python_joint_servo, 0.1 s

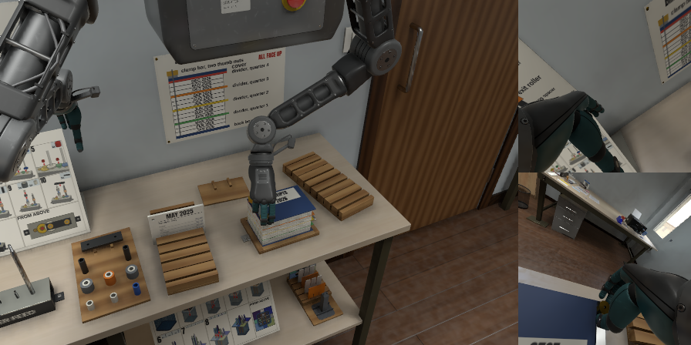R joints 13 32 -96 101 50 -58 -88, 2 -56 112, 2 3 -100, -94 35 -1, 25, tips 13 26 124, 24 67 125, 6 65 124, -10 43 56. L joints -54 35 13 134 18 -45 22, 284 347 295, 0 0 -100, -100 0 0, 96, tips 15 12 123, 21 -106 124, 4 -106 125, -13 -107 122. Torso joints 681. Base. Camera -777 295 915, 73 -31 -61, -39 -92 0
right.servo_j([0.222, 0.566, -1.672, 1.759, 0.871, -1.016, -1.535])
right.gripper.move(0.025)
right.move_thumb(0.013, 0.026, 0.124)
right.move_index(0.024, 0.067, 0.125)
right.move_middle(0.006, 0.065, 0.124)
right.move_ring(-0.010, 0.043, 0.056)
left.servo_j([-0.939, 0.603, 0.230, 2.346, 0.314, -0.789, 0.380])
left.gripper.move(0.096)
left.move_thumb(0.015, 0.012, 0.123)
left.move_index(0.021, -0.106, 0.124)
left.move_middle(0.004, -0.106, 0.125)
left.move_ring(-0.013, -0.107, 0.122)
torso.move(0.681)
base.move(0.000, 0.000, 0.000)

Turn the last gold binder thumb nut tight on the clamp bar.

right.servo_j([0.346, 0.399, -1.814, 1.668, 0.930, -1.267, -1.822])
right.move_middle(0.006, 0.063, 0.124)
left.servo_j([-0.941, 0.605, 0.232, 2.346, 0.317, -0.788, 0.380])
